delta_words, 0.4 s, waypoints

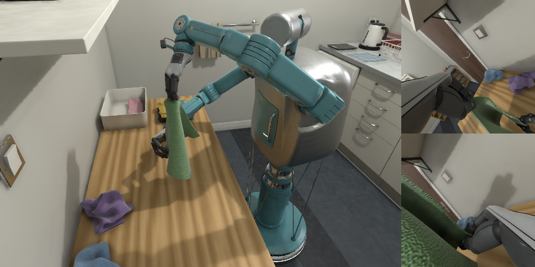R -132 608 758, 39 17 -91, -92 0 -39, 0, tips 15 38 125, 21 47 125, 3 48 125. L -85 359 748, -2 100 -8, 21 8 97, 0, tips 19 -45 121, 21 -58 125, 5 -52 123. Base. Camera 772, 0 56 83, 100 0 0

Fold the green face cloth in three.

R up 1 away 6 tipaway 1 tipleft 1t506541477i497474486m502486492 L right 0 cw 1t502471483i498526488m500508495 B500500500
